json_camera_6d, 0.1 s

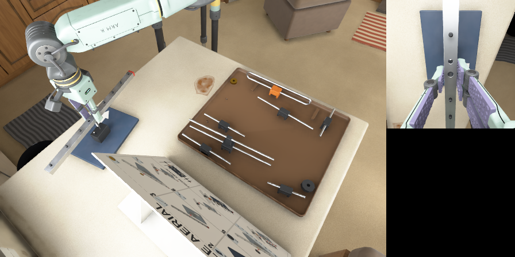R -289 -41 700, 4 53 84, -90 -35 27, 19. Base. Camera 671, -4 -54 -84
{"arm": {"position": [-0.289, -0.041, 0.700], "rotation": [-0.436, 0.770, -0.465, -0.899, -0.348, 0.266], "gripper": 0.019}, "base": [0.000, 0.000, 0.000]}

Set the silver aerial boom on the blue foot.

{"arm": {"position": [-0.292, -0.035, 0.698], "rotation": [-0.435, 0.769, -0.468, -0.899, -0.347, 0.266], "gripper": 0.009}, "base": [0.000, 0.000, 0.000]}
